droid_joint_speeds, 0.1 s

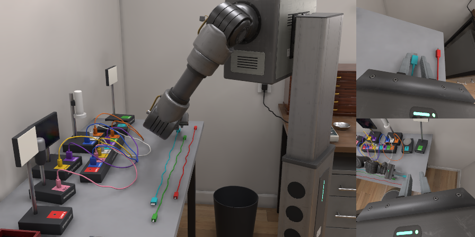R joints 62 61 -44 120 -70 -4 -88, 539 -271 344, 46 54 -71, 77 -64 0, 20. L joints 31 14 -65 85 -20 -25 -142, 513 -82 37, 41 -71 -57, -87 -50 0, 26. Torso joints 861. Base. Camera -517 1302 625, 57 -76 -31, -81 -59 -2

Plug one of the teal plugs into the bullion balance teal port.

[0.00, 0.00, 0.00, 0.00, 0.00, 0.00, 0.00, 0.82, -0.01, -0.07, -0.05, -0.20, 0.09, 0.12, -0.08, 0.77, 0.000, 0.000, 0.000, 0.00]
